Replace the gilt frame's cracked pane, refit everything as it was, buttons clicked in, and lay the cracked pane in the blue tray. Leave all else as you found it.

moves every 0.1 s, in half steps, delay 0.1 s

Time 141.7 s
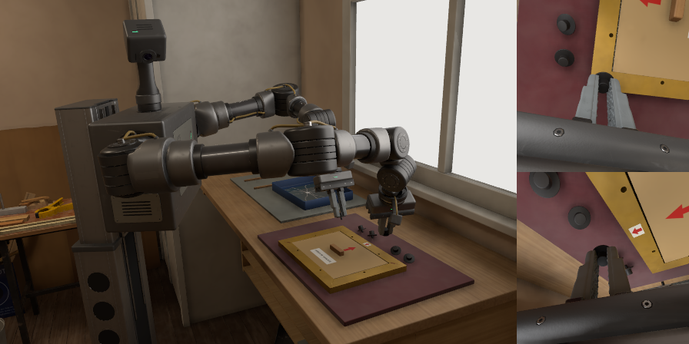C516 R578624510502592540400505493013e522549451 L552623539512591460405499469012e521543625

R479498465466478494500e497458526 L419498425528496510500
R479496465465476496500e496458535 L419498425528494510500
R479496465467476498500e495464537 L417498425528494510500
R482496468468478499500 L417496425528496510500
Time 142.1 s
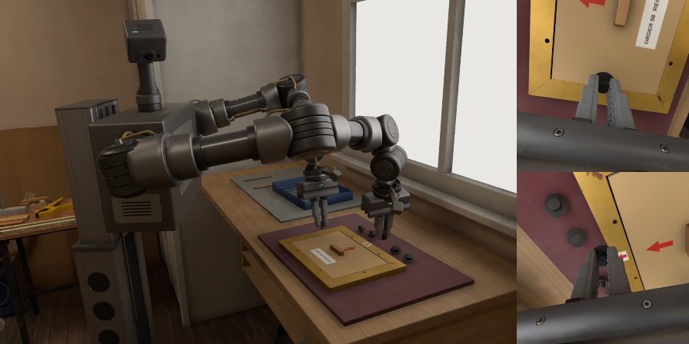C516 R574623502501598518403506475013e521541456 L535623524506598480406499465012e526535599

R483496470472480500500 L418496427528496510500
R487498478480486501500 L431498438523496506500
R493498489489492500500 L454498458516498504500
L474498478508498503500
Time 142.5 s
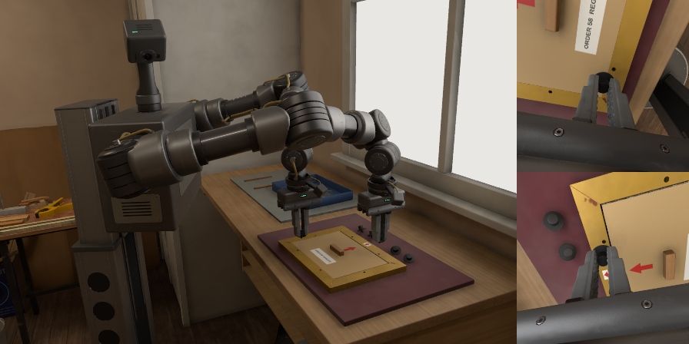C516 R571622497500600501407500463013e520536463 L520622510501600498407500463012e523531570

hold
L500500500499500502500
hold
hold
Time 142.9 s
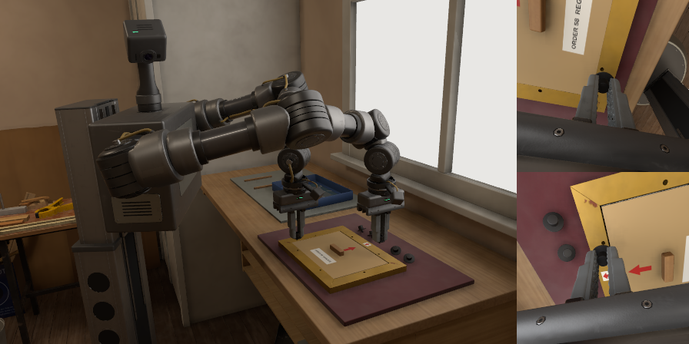C516 R571622497500600500407500462013e520536464 L518622508500600500407500462012e522531565

R498506499 L500506500
R499512502 L500512500
R499518502 L502520501
R499522502 L502524501
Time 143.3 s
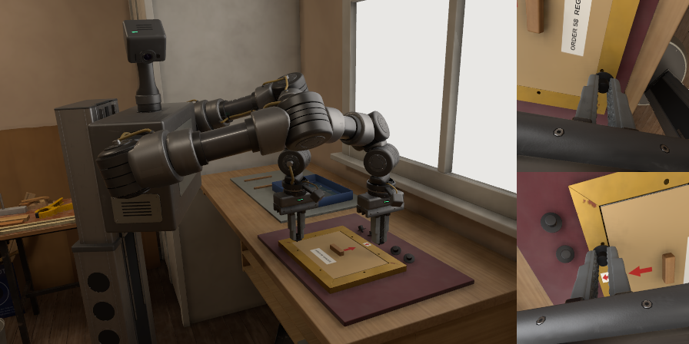C516 R570624497500600500407500462013e520537464 L518624508500600500407500462012e522532565

R500526500 L502526501
R500526500 L500526500
R500524500 L500524500
R499518502 L500518500
